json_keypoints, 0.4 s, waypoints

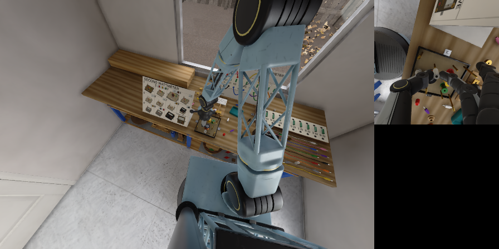R 514 194 848, 9 1 -100, 99 12 9, 10, tips 0 -18 175, 30 100 173, 0 15 178, -30 101 174. Base. Camera 5 216 1663, 48 10 -87, 20 -98 0
{"arm": {"points": [502.9, 193.3, 967.9, 498.9, 192.6, 847.0, 528.6, 196.3, 849.7], "thumb": [0.0, -18.3, 175.4], "index": [30.3, 99.5, 173.4], "middle": [0.0, 15.1, 177.8], "ring": [-30.3, 100.5, 173.5]}, "base": [0.0, 0.0, 0.000]}

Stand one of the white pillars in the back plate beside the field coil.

{"arm": {"points": [502.4, 192.7, 957.7, 503.5, 192.6, 837.3, 523.3, 195.0, 839.2], "thumb": [0.0, -14.0, 174.0], "index": [30.3, 99.6, 173.4], "middle": [0.0, 8.2, 174.9], "ring": [-30.3, 101.0, 173.4]}}
